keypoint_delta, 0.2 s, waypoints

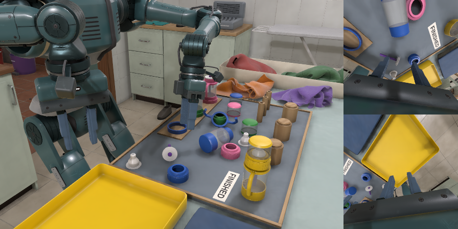R -169 276 470, 0 100 1, -89 0 -46, 34. L 41 376 729, -10 96 -27, 22 -24 -94, 60. Base. Camera 1291, 0 43 90, 100 0 0

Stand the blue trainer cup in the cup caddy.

R500500500 L560500503485493493467492488 B500500500
